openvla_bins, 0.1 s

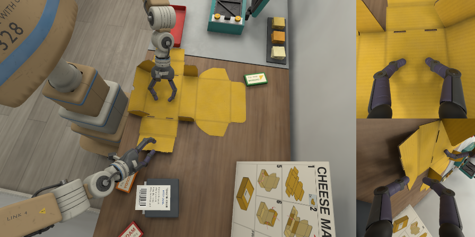R -95 109 671, 51 -30 81, 12 -90 -41, 28, tips 0 -22 146, 0 23 147. L -66 -89 781, -4 81 58, -99 -10 6, 42, tips 0 29 146, 0 -29 146. Base. Camera 724, -2 -33 -94

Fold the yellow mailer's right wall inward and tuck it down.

128 122 122 128 128 128 47 128 128 128 128 128 128 128 128 128 128 128 128 107 128 128 128 128 128 128 128 128 128
